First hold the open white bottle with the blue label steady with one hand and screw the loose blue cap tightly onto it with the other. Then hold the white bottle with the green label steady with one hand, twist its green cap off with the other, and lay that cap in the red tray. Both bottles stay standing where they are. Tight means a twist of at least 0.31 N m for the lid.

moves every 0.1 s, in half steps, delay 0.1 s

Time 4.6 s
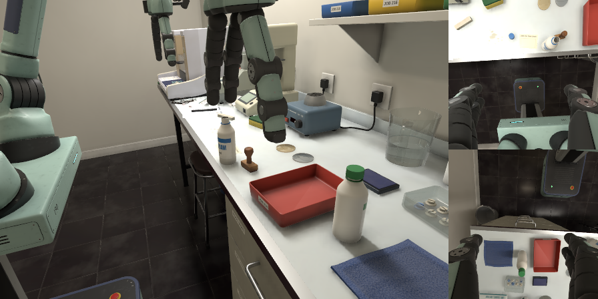C523 R505523344500600500469500595152t500408677i515590678m485590678e417453339 L457517475500600500532500405152t500592677i515409678m485409678e369444491

hold
R501500504t500504500i500497500m500497500 Lt500496500i500504500m500504500
R499502510t500507500i500493500m500493500 L502504499499502498500t500493500i500508500m500508500
R497504524t500510500i500490500m500490500 L503508498498504494500t500490500i500510500m500510500
R497506538t500510500i500489500m500489500 L503512498496504491500t500489500i500510500m500510500
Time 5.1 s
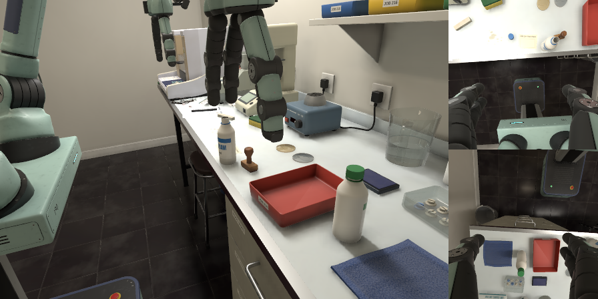C523 R505523345500600500469500595149t500414677i515585679m485585679e417453339 L457517474501600500531499405148t500587677i515416678m485416678e369444491

R498508557t500509500i500490500m500490500 L505516497494506487500t500491500i500510500m500510500
R496514573t500507500i500490500m500490500 L508522494494510484500t500492500i500511500m500511500
R495516590t500506499i500490499m500490499 L510528493494512480500t500494500i500511500m500511500
R494518603t500506499i500490499m500490499 L510532491492514477500t500494500i500510500m500510500
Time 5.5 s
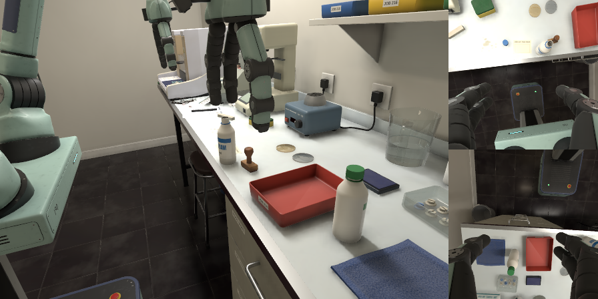C523 R505526359500600500469500595125t500424677i515572679m485572679e417453342 L459522473511599496524493403124t500575677i515428678m485428678e365443493

R493522618t500507500i500489500m500489500 L512536489489516473500t500494500i500504500m500504500
R495524631t500508500i500489500m500489500 L514540488490516471500t500493500i500503500m500503500
R493524637t500508500i500489500m500489500 L515544487492516470500t500502500
R493524637t500508500i500488500m500488500 L515544487493516468500t500501500i500504500m500504500
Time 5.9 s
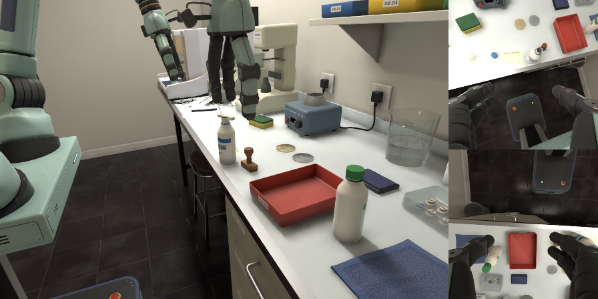C523 R504530385500600500469500595104t500433677i515559678m485559678e421453349 L462530470529595487511483402110t500568677i515435678m485435678e359442498

R492526638t500508500i500488500m500488500 L515544487493516468500t500501500i500501500m500501500
R492526638t500509500i500488500m500488500 L517544489493514468500t500495500
R493524640t500509500i500489500m500489500 L517544489495514467500i500502500m500502500
R495524639t500509500i500495500m500495500 L515544487497514466500t500498500i500499500m500499500
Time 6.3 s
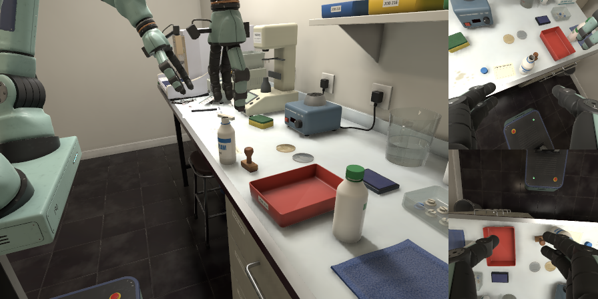C523 R502536415500600499469501595080t500443677i515545678m485545678e429457362 L466539467547586478495478403108t500568677i515437678m485437678e355442502

R494524627t500509500i500496500m500496500 L515542490496512469500t500499500i500501500m500501500
R494522610t500510500 L513538491497510473500i500499500m500499500
R495518600t500501500i500499500m500499500 L513536491498510475500
R495518607t500503500i500496500m500496500 L513536491499510474500
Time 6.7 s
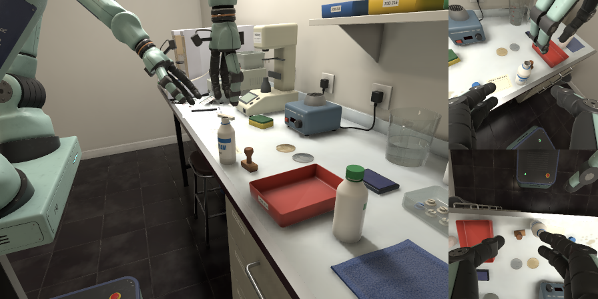C523 R501541441500600499469501595064t500454677i515541678m485541678e436463378 L470547465562573472482478404106t500566677i515437678m485437678e357444506

R496522619t500502500i500499500m500499500 L516540492500510471500
R494528627t500505500 L517544489499510469500
R494532627t500501500 L518546488499510467500e563540537
R494540620t500503500i500498500m500498500 L518544488498510465500e571546530
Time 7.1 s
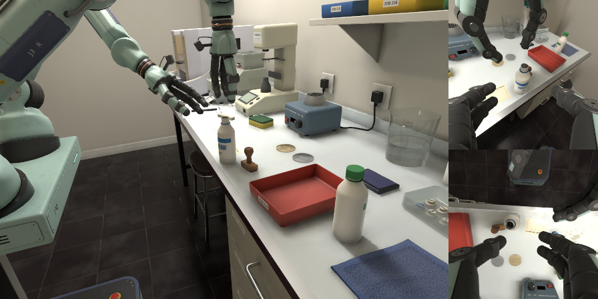C523 R500546467500600499469500595060t500456677i515539678m485539678e440473398 L474556463574559467471483406106t500566677i515437678m485437678e366450514

R495550607i500501500m500501500 L517542486500508464500e578556530
R497558592i500499500m500499500 L517540489502506467500e579562531
R497564574i500501500m500501500 L516538492502506470500e575566529
R498564557t500501500 L513534491501506473500
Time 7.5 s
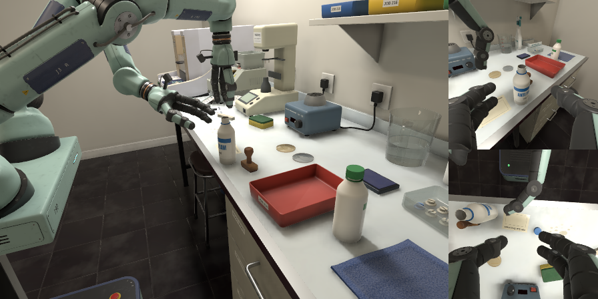C523 R499557489500600499469500595058t500458677i515539678m485539678e441489420 L478564460584540463462492408106t500566677i515437678m485437678e382461521

R499564544 L512530492500504478500
R501558533 L513524494500502483500
R500552524 L511520495500502486500
R500542517502500499500 L508516494501502490500
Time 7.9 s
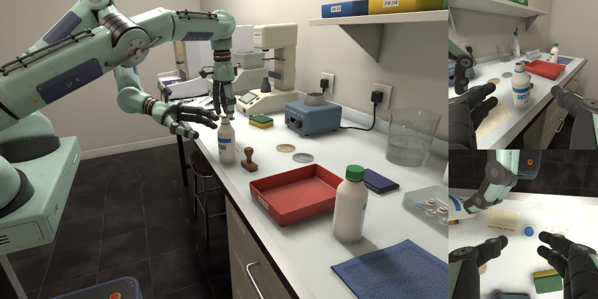C523 R498570498500600500469500595058t500459677i515539678m485539678e441502429 L480570459588527460459498409106t500566677i515437678m485437678e394474525

R499534513 L507514496
R500526507 L505510497501500497500
R501516504
R501506502 L501502502
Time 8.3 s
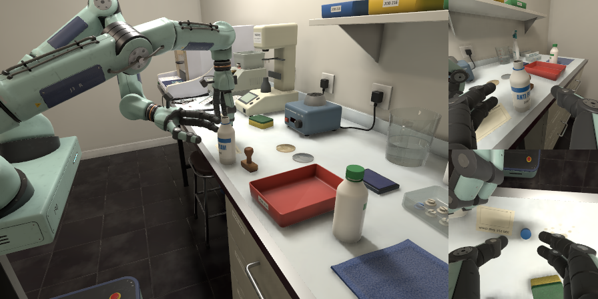C523 R498578500500600500469500595058t500459677i515539678m485539678e441507432 L482573458588524460458500409106t500566677i515437678m485437678e399480526

R500502500 L500502500
hold
hold
R500502500
R500512500t500504500i500496500m500496500
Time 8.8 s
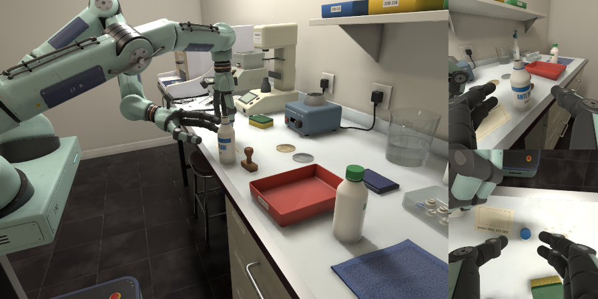C523 R498578500500600500469500595058t500459677i515539678m485539678e441507432 L482573458588524460459500409106t500566677i515437678m485437678e399480527

R501528502t500505500i500495500m500495500
R501542504t500505500i500495500m500495500
R499550506t500505500i500495500m500495500
R501546504t500505500i500495500m500495500
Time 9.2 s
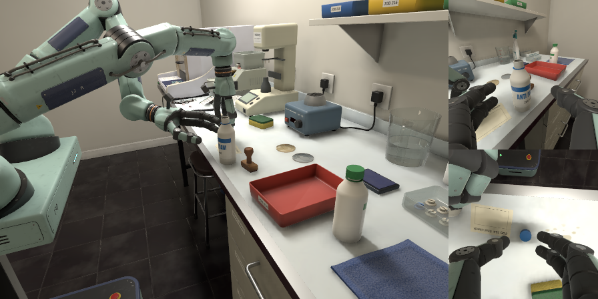C523 R498584501500600500469500595050t500463677i515535678m485535678e442510432 L482573458588524460459500409106t500566677i515437678m485437678e399480527

R501536502t500506500i500495500m500495500
R501524502t500506500i500495500m500495500
R500514500t500506500i500495500m500495500
R500506500t500506500i500495500m500495500
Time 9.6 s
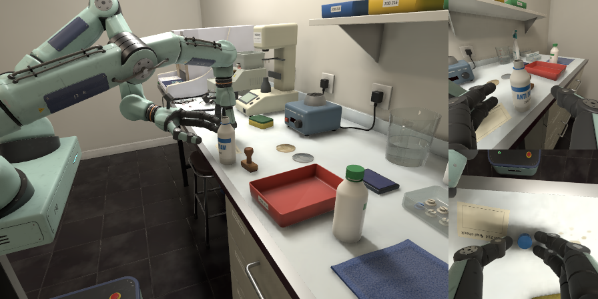C523 R498592501500600500469500595038t500469677i515530678m485530678e443513432 L482573458588524460459500409106t500566677i515437678m485437678e399480527

Rt500505500i500495500m500495500
Rt500505500i500495500m500495500
Rt500505500i500495500m500495500
Rt500505500i500495500m500495500
